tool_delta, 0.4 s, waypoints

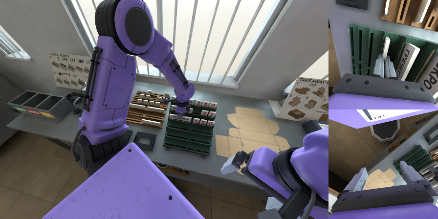R 197 313 24, 0 100 0, -73 0 68, 94. L 92 544 385, 0 100 0, 22 0 98, 7. Base. Head 43 51. Camera 694, 0 78 63, 100 0 0

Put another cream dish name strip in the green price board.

R500500500 L500500501500500500515 B500500500
